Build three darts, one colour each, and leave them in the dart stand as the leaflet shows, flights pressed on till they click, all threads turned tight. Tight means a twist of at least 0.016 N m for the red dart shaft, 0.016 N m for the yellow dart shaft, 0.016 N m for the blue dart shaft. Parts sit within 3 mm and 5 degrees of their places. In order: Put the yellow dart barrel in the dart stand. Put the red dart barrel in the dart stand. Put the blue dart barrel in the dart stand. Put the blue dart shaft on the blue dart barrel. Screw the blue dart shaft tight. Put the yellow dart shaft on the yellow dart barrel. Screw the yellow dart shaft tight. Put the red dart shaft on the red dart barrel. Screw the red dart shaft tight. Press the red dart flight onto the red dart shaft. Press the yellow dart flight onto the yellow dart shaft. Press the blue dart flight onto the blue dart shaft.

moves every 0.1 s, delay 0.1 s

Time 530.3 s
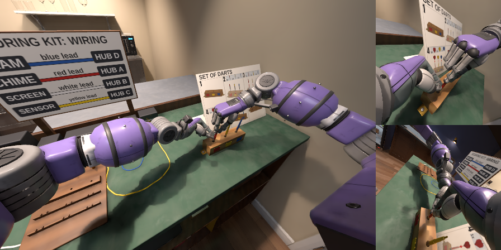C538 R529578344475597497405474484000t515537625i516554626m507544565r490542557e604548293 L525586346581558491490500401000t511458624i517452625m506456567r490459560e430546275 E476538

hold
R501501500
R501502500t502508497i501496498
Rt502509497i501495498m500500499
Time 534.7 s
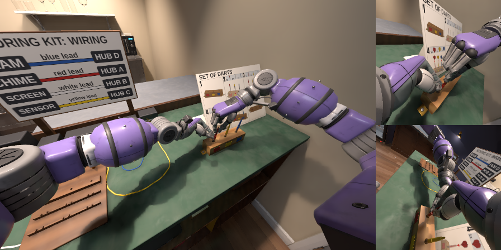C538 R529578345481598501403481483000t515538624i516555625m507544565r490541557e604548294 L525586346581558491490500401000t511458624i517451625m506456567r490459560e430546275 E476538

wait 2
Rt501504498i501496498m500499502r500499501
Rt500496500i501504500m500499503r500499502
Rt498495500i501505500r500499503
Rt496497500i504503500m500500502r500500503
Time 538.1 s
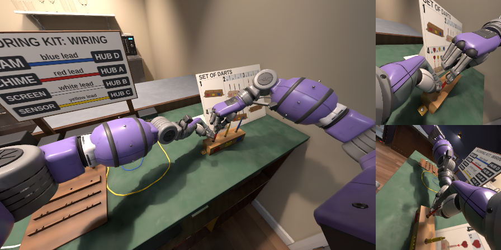C538 R529578345481598501403481483000t509541624i521552625m507544571r490540563e604548294 L525586346581558491490500401000t511458624i517451625m506456567r490459560e430546275 E476538

hold
Rt508507498i498494497
Ri498493497
Rt507508497i498492497
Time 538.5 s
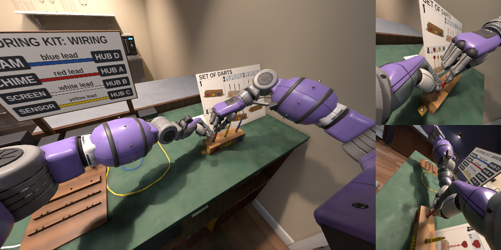C538 R529577345481598501403481483000t511540624i519554625m507544571r490540563e604548294 L525586346581558491490500401000t511458624i517451625m506456567r490459560e430546275 E476538

Rt507509497
hold
Rt503499500i499500500
Rt502497500i499503500
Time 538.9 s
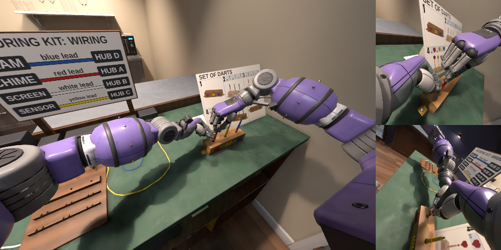C538 R529578345481598501403481483000t514539625i516555626m507544571r490540563e604548294 L525586346581558491490500401000t511458624i517451625m506456567r490459560e430546275 E476538

Rt502495500i499505500
Rt500496499i501504499
Rt495499500i504501500
Rt492502500i508498500
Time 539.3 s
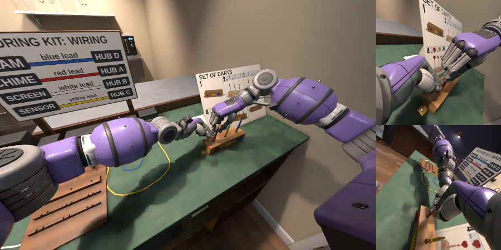C538 R529578345481598501403481483002t515534624i517559625m507544571r490540563e604548294 L525586346581558491490500401000t511458624i517451625m506456567r490459560e430546275 E476538

Rt491505500i508495500
Rt495506499i505495499
Rt501507499i499493499
Rt507509499i496491498
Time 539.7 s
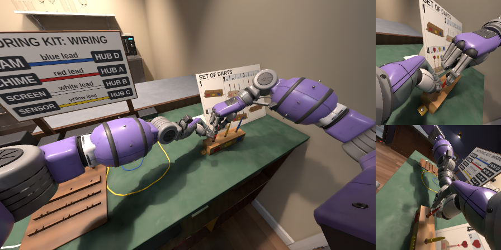C538 R529578345481598501403481483000t506539624i525554625m507544571r490540563e604548294 L525586346581558491490500401000t511458624i517451625m506456567r490459560e430546275 E476538

Rt509509499i496491498
Rt508504500i497495499
Rt508504499i498495498
Ri498495497
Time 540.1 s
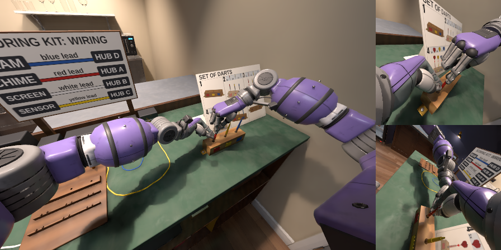C538 R529577345481598501403481483000t509541624i521552626m507544571r490540563e604548294 L525586346581558491490500401000t511458624i517451625m506456567r490459560e430546275 E476538

Rt508506498i498494497
Ri498493497
Rt508507497i498492497
Rt508508497
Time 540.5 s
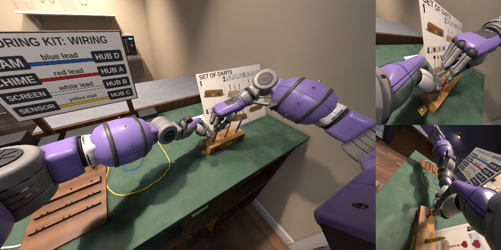C538 R529577345481598501403481483000t511540624i519554626m507544571r490540563e604548294 L525586346581558491490500401000t511458624i517451625m506456567r490459560e430546275 E476538

hold
hold
Rt503498500i499502500
Rt502495500i499505500
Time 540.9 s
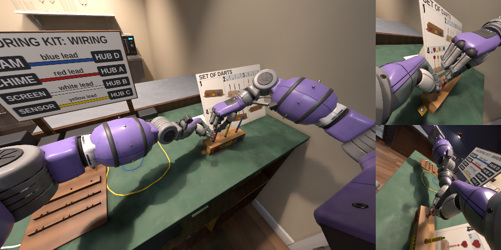C538 R529578345481598501403481483000t514539624i517554626m507544571r490540563e604548294 L525586346581558491490500401000t511458624i517451625m506456567r490459560e430546275 E476538

Rt501495500
Rt497497500i503503500
Rt493501500i507499500
Rt491504500i508496500
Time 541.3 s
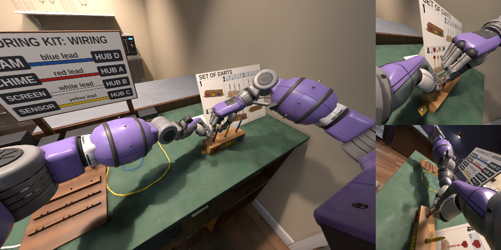C538 R529578345481598501403481483003t513534624i518559626m507544571r490540563e604548294 L525586346581558491490500401000t511458624i517451625m506456567r490459560e430546275 E476538

Rt494506500i506495500
Rt499506500i501494499
Rt505508499i497492498
Rt508509498i496491497
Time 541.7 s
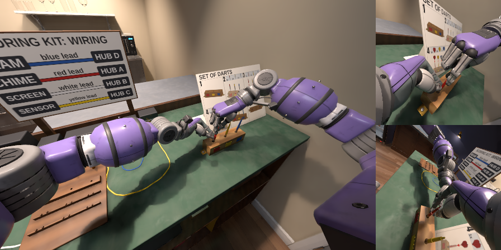C538 R529578345481598501403481483000t507540624i524553625m507544571r490540563e604548294 L525586346581558491490500401000t511458624i517451625m506456567r490459560e430546275 E476538

Rt508505499i496494498
hold
Rt508505499i498495498
Rt508506498
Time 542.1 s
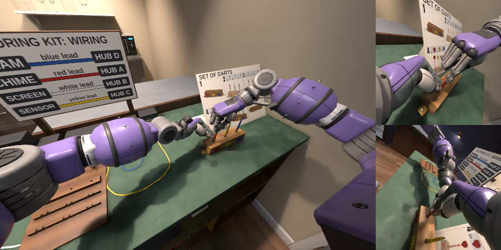C538 R529577345481598501403481483000t510540624i520553626m507544571r490540563e604548294 L525586346581558491490500401000t511458624i517451625m506456567r490459560e430546275 E476538

Ri499493497
Rt508508497i498493497
Ri498492496
hold
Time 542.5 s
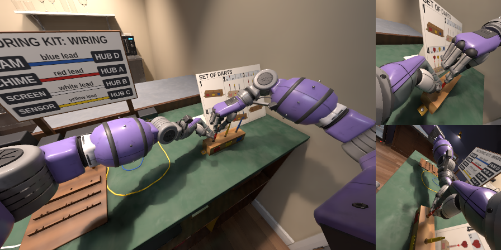C538 R529578345481598501403481483000t512539624i519554626m507544571r490540563e604548294 L525586346581558491490500401000t511458624i517451625m506456567r490459560e430546275 E476538

hold
Rt503499500i499501500
Rt502496500i499504500
Rt502495500i499504500
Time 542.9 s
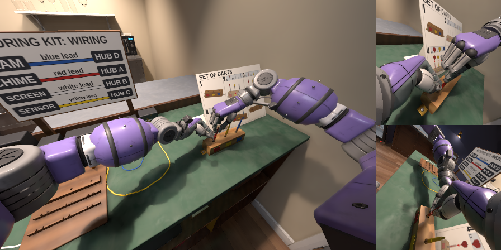C538 R529578345481598501403481483000t514537625i516556625m507544571r490540563e604548294 L525586346581558491490500401000t511458624i517451625m506456567r490459560e430546275 E476538

Rt499497500i501503500
Rt494499500i505501500
Rt491503500i508498500
Rt492505500i508496500
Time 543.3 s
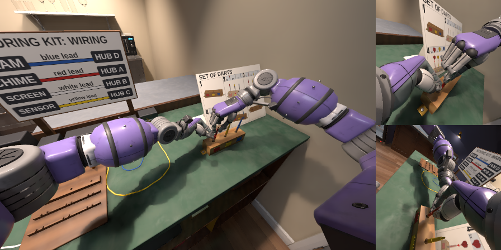C538 R529578345481598501403481483002t511534625i520559625m507544571r490540563e604548294 L525586346581558491490500401000t511458624i517451625m506456567r490459560e430546275 E476538

Rt497506499i504494499
Rt503507499i499493499
Rt507509499i495491498
Rt508508499i496491498
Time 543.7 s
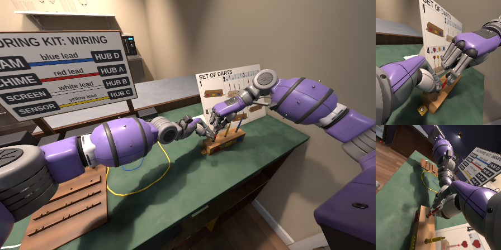C538 R529578345481598501403481483000t508541624i524552625m507544571r490540563e604548294 L525586346581558491490500401000t511458624i517451625m506456567r490459560e430546275 E476538

Rt508505499i497495498
hold
hold
Rt508506498i498494497
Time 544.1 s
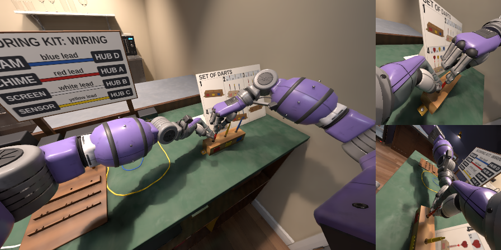C538 R529577345481598501403481483000t510541624i521552625m507544571r490540563e604548294 L525586346581558491490500401000t511458624i517451625m506456567r490459560e430546275 E476538

Rt508507497i498493497
Ri498492497
Rt508508497
Rt507509497i499491497
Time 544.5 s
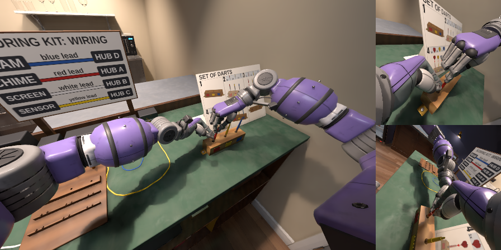C538 R529578345481598501403481483000t512539624i518554625m507544571r490540563e604548294 L525586346581558491490500401000t511458624i517451625m506456567r490459560e430546275 E476538

hold
Rt503497500i499502500
Rt502495500i500505500
Rt500495500
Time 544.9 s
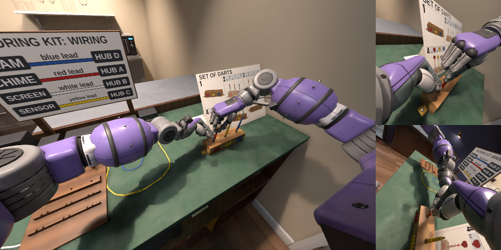C538 R529578345481598501403481483000t515537624i516556626m507544571r490540563e604548294 L525586346581558491490500401000t511458624i517451625m506456567r490459560e430546275 E476538

Rt496498500i504502500
Rt492502500i507499500
Rt491505500i508496500
Rt494506500i505495499
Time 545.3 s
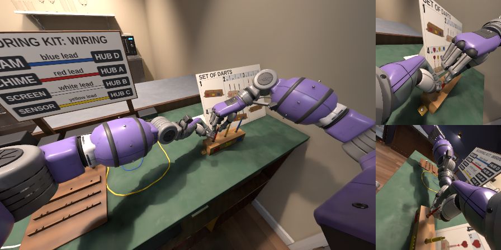C538 R529578345481598501403481483001t509535624i522558626m507544571r490540563e604548294 L525586346581558491490500401000t511458624i517451625m506456567r490459560e430546275 E476538

Rt500506500i500494499
Rt506508499i497492498
Rt509509498i496491497
Rt509505499i497495498
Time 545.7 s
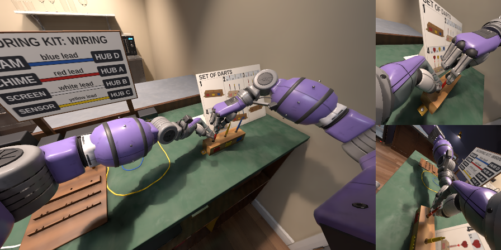C538 R529578345481598501403481483000t508542624i523551625m507544571r490540563e604548294 L525586346581558491490500401000t511458624i517451625m506456567r490459560e430546275 E476538

hold
Ri498495498
Rt508506498
Ri498493497
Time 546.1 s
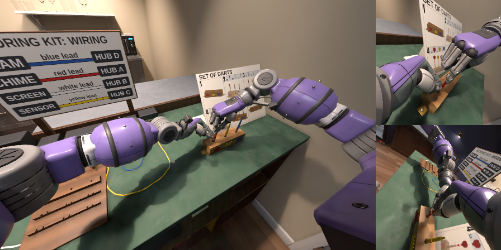C538 R529578345481598501403481483000t510541625i521553625m507544571r490540563e604548294 L525586346581558491490500401000t511458624i517451625m506456567r490459560e430546275 E476538

Rt508507497
Ri498492497
Rt507508497
Rt507509497
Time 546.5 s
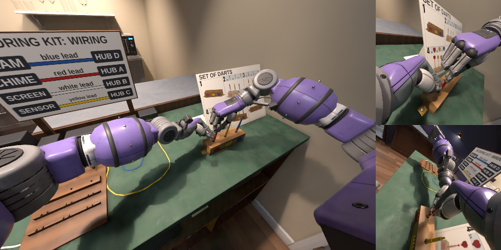C538 R529578345481598501403481483000t512539624i518554625m507544571r490540563e604548294 L525586346581558491490500401000t511458624i517451625m506456567r490459560e430546275 E476538

Rt502498500i499501500
Rt502495500i500504500
Rt501495500i500505500
Rt498497500i503503500
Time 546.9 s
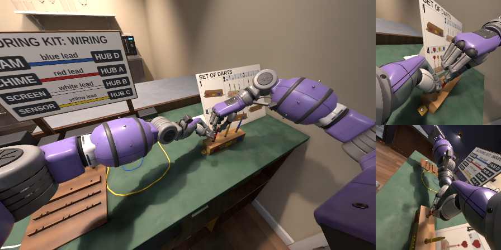C538 R529578345481598501403481483000t514536624i517557625m507544571r490540563e603548294 L525586346581558491490500401000t511458624i517451625m506456567r490459560e430546275 E476538

Rt494500500i506500500
Rt492504500i508497500
Rt492505500i506495500
Rt498506500i502494499
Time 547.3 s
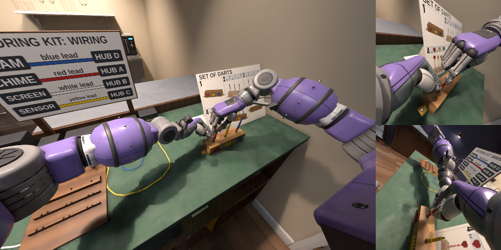C538 R529578345481598501403481483000t508536624i524557626m507544571r490540563e604548294 L525586346581558491490500401000t511458624i517451625m506456567r490459560e430546275 E476538

Rt504508499i497492498
Rt508509498i495491497
Rt509505499i496494498
Ri498495499
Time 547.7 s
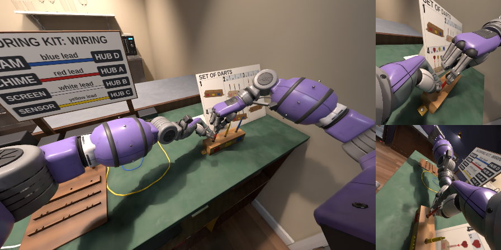C538 R529578345481598501403481483000t508542624i522551625m507544571r490540563e604548294 L525586346581558491490500401000t511458624i517451625m506456567r490459560e430546275 E476538

Ri499496499
Ri499495498
hold
Rt507506499
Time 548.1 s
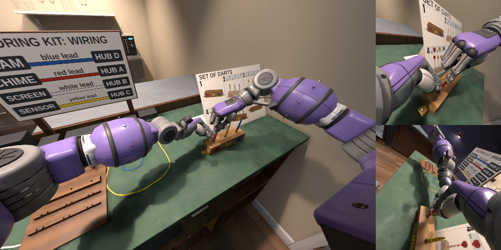C538 R529577345481598501403481483000t510540624i521553626m507544571r490540563e604548294 L525586346581558491490500401000t511458624i517451625m506456567r490459560e430546275 E476538

hold
Rt507506498i499494497
Ri498494497
Rt505508498i499492497
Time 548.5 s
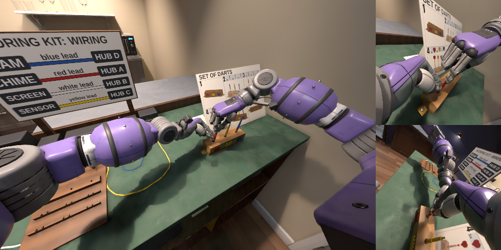C538 R529577345481598501403481483000t511540624i521553625m507544571r490540563e604548294 L525586346581558491490500401000t511458624i517451625m506456567r490459560e430546275 E476538

Rt501504498i500496498
Rt498499499i503501499
Rt496496500i503503500
Rt498496500i501503500
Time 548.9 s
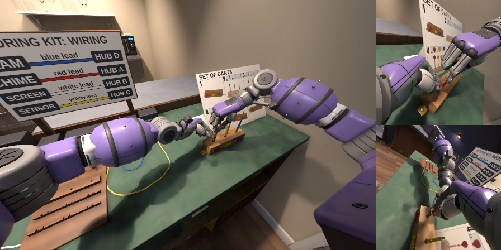C538 R529578345481598501403481483000t510539624i522554625m507544571r490540563e604548294 L525586346581558491490500401000t511458624i517451625m506456567r490459560e430546275 E476538

Rt502496500i498504500
Rt505497500i495503500
Rt506497500i495502500
Rt499500500i501500500
